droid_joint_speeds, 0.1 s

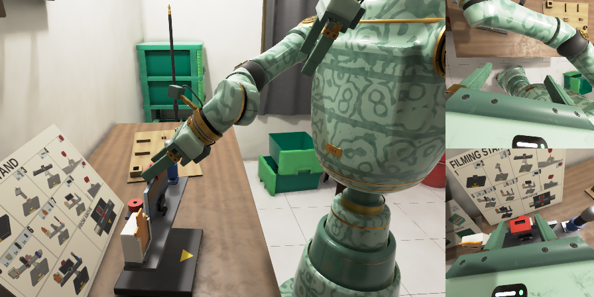R joints 75 -12 -73 54 48 -113 -57, 639 20 1027, 69 -36 -63, -46 -89 0, 60. L joints 107 42 -63 131 -107 106 29, 336 84 1230, 21 -38 -90, -55 -81 21, 110. Torso joints 366. Base. Camera 734 580 1302, -37 -84 -39, -92 40 0

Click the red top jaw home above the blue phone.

[-0.10, 0.08, 0.26, 0.58, 0.21, -0.75, 0.30, 0.46, 0.00, -0.01, -0.01, -0.01, 0.00, 0.00, 0.00, 0.00, 0.000, 0.000, 0.000, 0.00]
